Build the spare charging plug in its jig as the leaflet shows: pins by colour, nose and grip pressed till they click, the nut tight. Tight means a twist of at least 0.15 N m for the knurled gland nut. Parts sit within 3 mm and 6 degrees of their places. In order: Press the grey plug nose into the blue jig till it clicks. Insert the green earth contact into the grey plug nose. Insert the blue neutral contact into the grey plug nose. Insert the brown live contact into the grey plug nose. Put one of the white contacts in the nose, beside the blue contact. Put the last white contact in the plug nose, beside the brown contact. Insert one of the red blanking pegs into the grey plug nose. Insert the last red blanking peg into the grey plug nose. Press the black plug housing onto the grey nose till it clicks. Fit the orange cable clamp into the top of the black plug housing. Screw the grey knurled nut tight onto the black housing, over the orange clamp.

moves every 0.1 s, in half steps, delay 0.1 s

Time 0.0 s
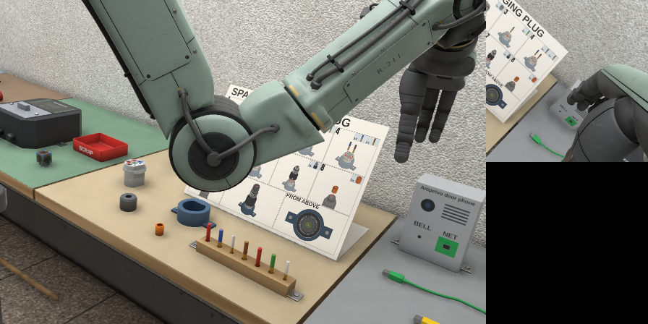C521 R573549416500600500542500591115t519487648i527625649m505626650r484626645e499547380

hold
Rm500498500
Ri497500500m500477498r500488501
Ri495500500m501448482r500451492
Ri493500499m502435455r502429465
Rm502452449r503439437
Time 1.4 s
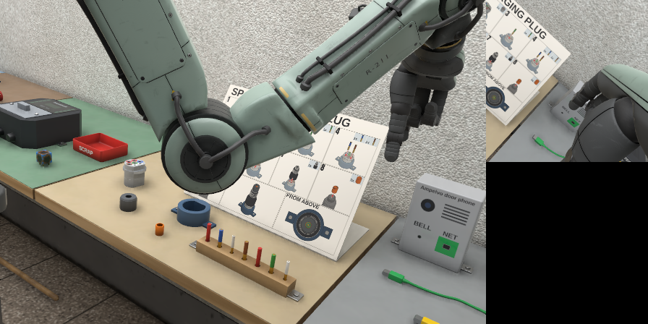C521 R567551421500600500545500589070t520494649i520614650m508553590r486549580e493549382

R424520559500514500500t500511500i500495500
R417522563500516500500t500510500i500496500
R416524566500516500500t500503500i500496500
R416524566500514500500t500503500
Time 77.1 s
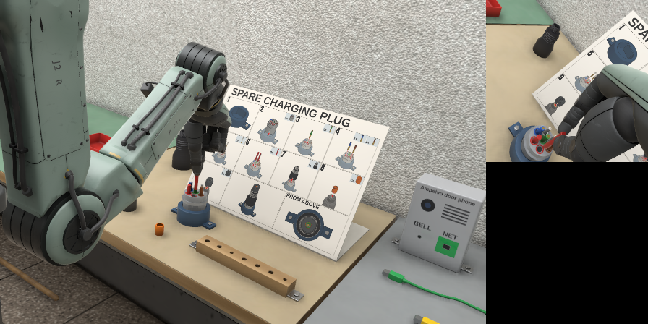C521 R490594474500600501518499598000t520545648i522567650m508555576r487551568e451579379

R498512501
R500512500
R500510500
R500510500
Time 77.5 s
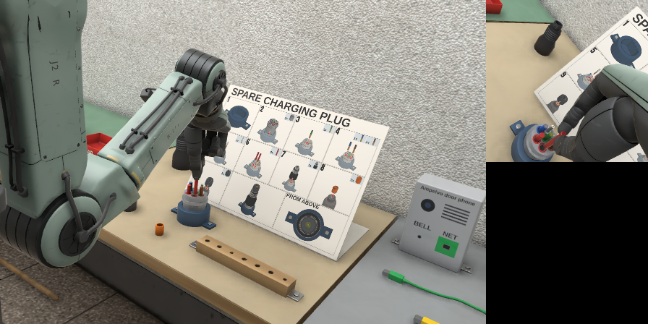C521 R490596474500600501518499598000t520545648i522567650m508555576r487551568e450579378

R500512500
R499512498
R500500500
hold
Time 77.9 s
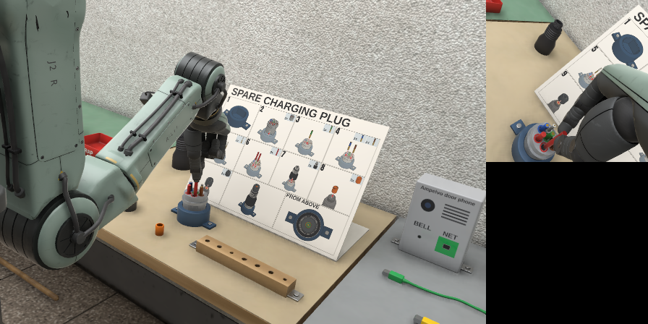C521 R490596474501600501518499598000t519545648i522567650m508555576r487551568e450579377

hold
hold
hold
Rt502508498
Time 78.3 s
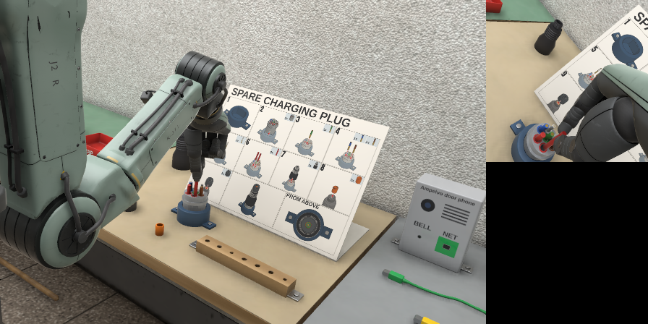C521 R490597474500600501518499598000t519545648i522567650m508555576r487551568e450579378

hold
R500492500
R500482500498500501500
R500478500
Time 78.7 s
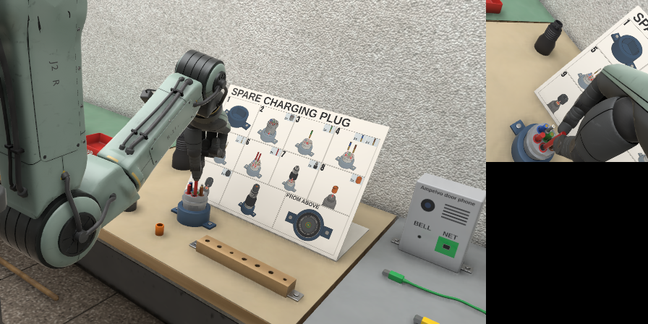C521 R490595474500600500518500598000t520545648i522567650m508555576r487551568e451579379

R500480500
R500486500
hold
hold
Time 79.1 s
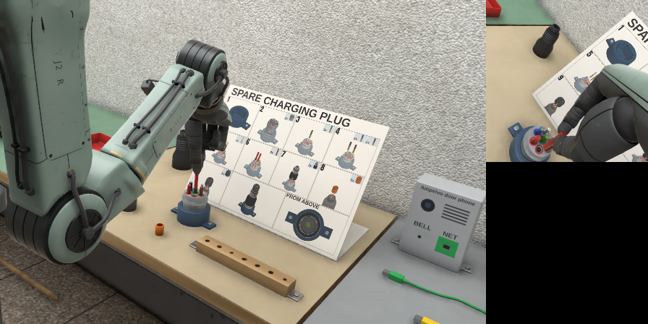C521 R490592474500600500518500598000t520545648i522567650m508555576r487551568e452579380

hold
R500504500498498501500
R500508500
R500510500
R497512499
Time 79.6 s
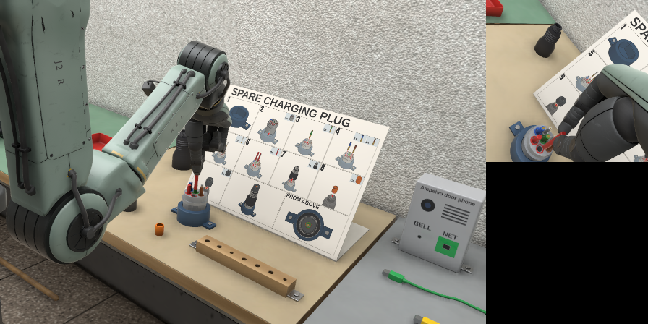C521 R490594474500600499517501599000t520545648i522567650m508555576r487551568e452579380

R497512499
R500512500
R500510500
R500510500
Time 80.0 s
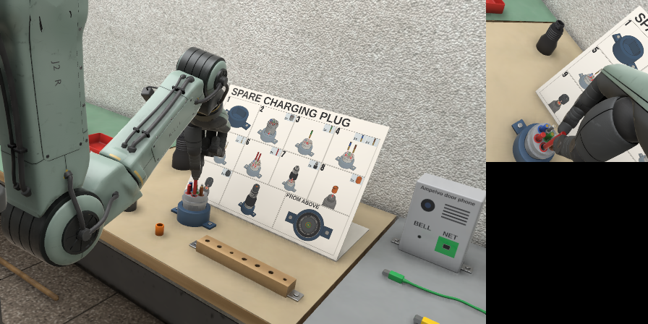C521 R490596474500600499517501599000t520545648i522567650m508555576r487551568e451579379

R500512500502500499500
R500512500
R499510498
R499510498
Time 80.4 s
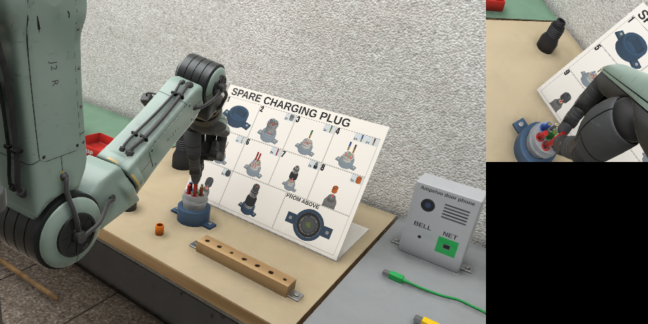C521 R490598474500600500517500599000t520545648i522567650m508555576r487551568e450579377

R499512498
R499512498
R500508500
R500504500
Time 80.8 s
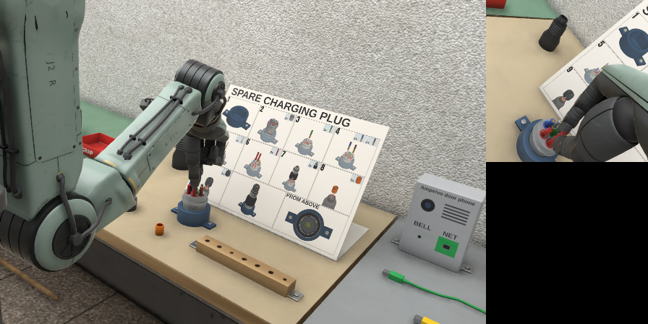C521 R490601474500600500517500599000t520544648i522567650m508555576r487551568e449579376

hold
hold
Rt502508498
Rt501504499i501496499
Rt500499500i500501500
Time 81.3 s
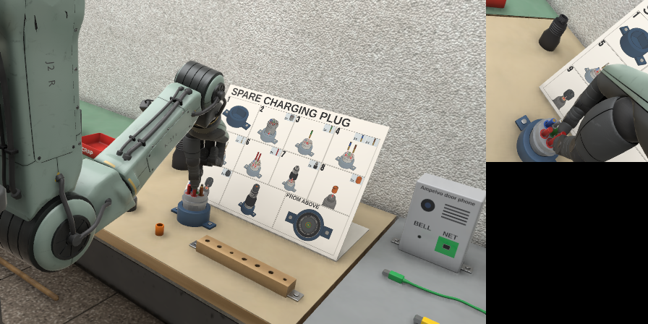C521 R489601474500600500517500599000t520544648i522567650m508555576r487551568e449579376

hold
Rt500499500
Rt500499500i500501500
Rt500498500i500502500
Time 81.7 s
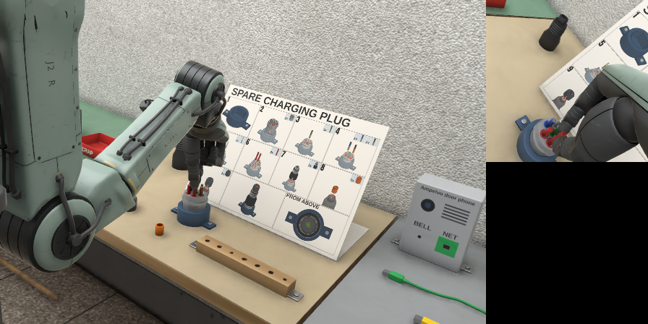C521 R489601474500600500517500599000t520543648i522568650m508555576r487551568e449579376

Rt500494500i499507500m500499502r500499502
Rt500491500i498510500m500501504r500498506
Rt500489500i498512500m500499506r500499506
Rt500488500i498512500m500499509r500499507
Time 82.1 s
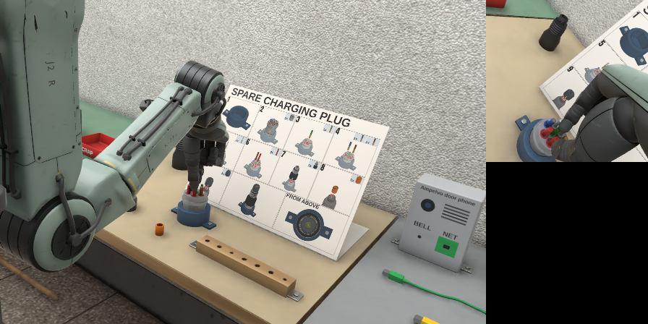C521 R489601474500600500517500599010t520536649i521576650m508555579r487550571e449579376

Rt500488500i499511500r500499506
Rt500488500i500511500m499501504r500499505
Rt500488500i500511500m499500503r500499503
Rt500488500i500511500
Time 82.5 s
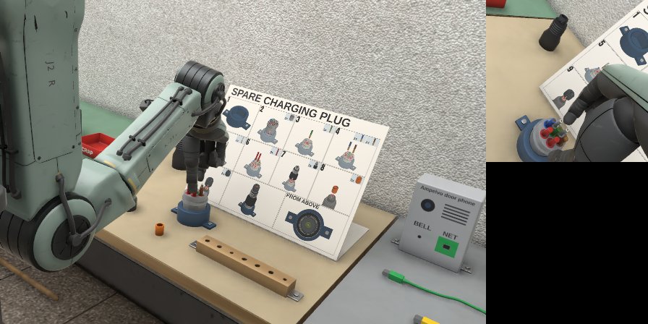C521 R489601474500600500517500599031t520522649i520590650m508554587r487549578e449579376

Rt500488500i500511500
Rt500492500i500508500m500499501
Rt500496500
hold
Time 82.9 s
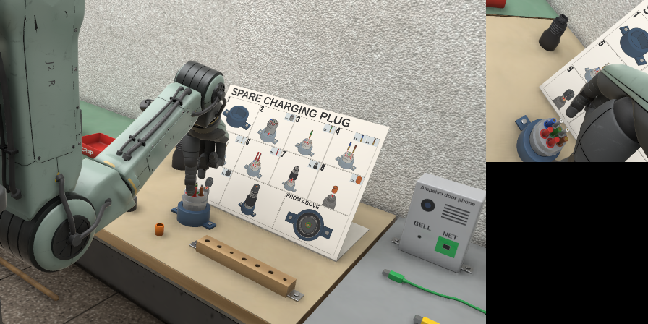C521 R489601474500600500517500599049t520509649i520603650m507552589r487548579e449579376

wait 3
R500498500
R499484503
R497466508
R488462535500506500500
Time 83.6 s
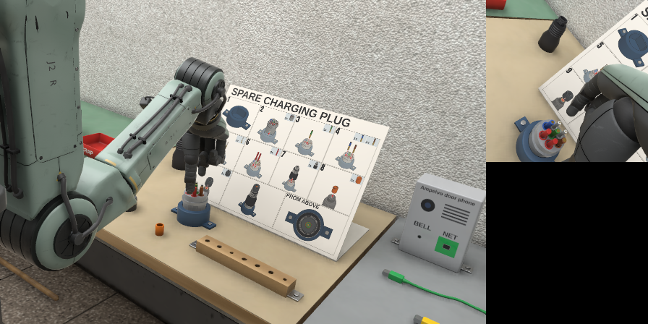C521 R489597475500600500517500599050t520508649i520603650m507552589r487548579e450579378

R477470567498514501500
R470474588500518500500
R468476598500518500500
R467476601500516500500
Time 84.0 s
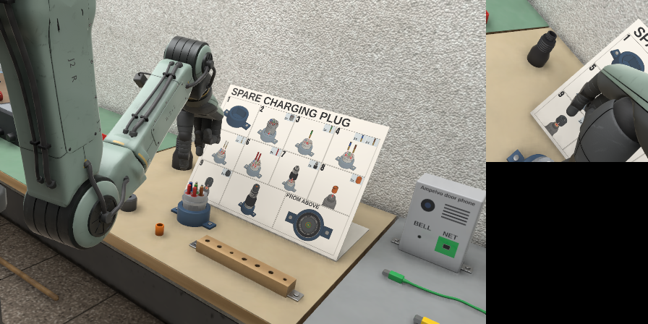C521 R483591492500600499529501596050t519508649i520603650m507552589r487548579e455577392

R468474603503516501500
R472476601503516501500
R474480602502514499500
R479484606502514499500
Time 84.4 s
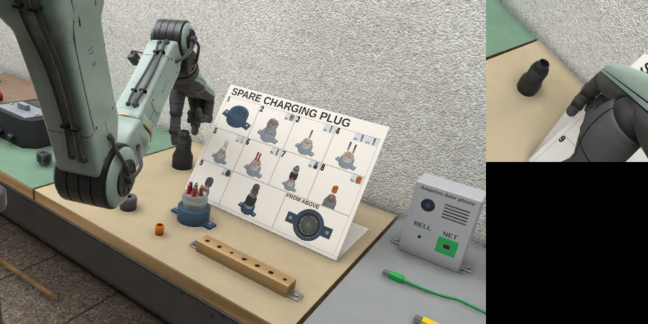C521 R477586515500600499540501592050t519508649i520603650m507552589r487548579e456571412

R484490608502516499500
R492498606502516499500
R498504606502516499500
R500512600503516501500
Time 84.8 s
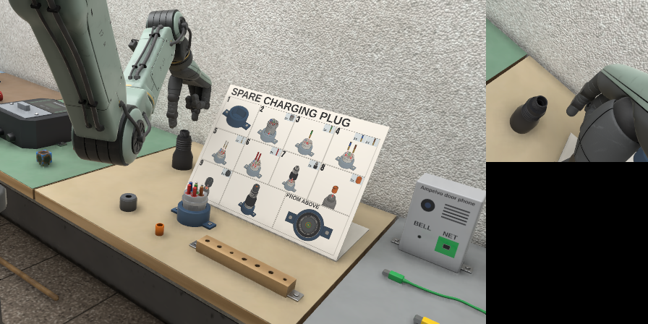C521 R474585539500600499551501586050t520508649i520603650m507552589r487548579e455561432

R501520589503514501500
R502530559502508499500
R504538527
R504530505
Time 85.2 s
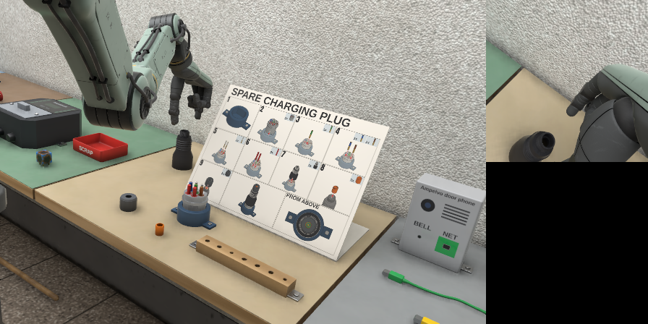C521 R474591553500600499557501582050t520509649i520603650m507552589r487548579e454553442

R503514496
hold
hold
R498520501502500499500t500502500i500501500
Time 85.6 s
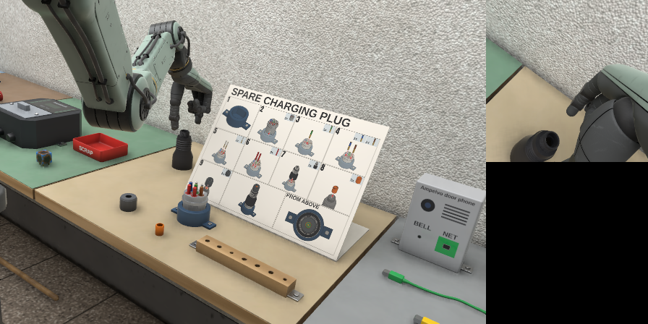C521 R474593552500600499557501582050t520509649i520603650m507552589r487548579e454554441

R496538502t500506500i500497500
R496548502t500506500
R498544501502502499500t500505500
R499536498t500505500i500496500
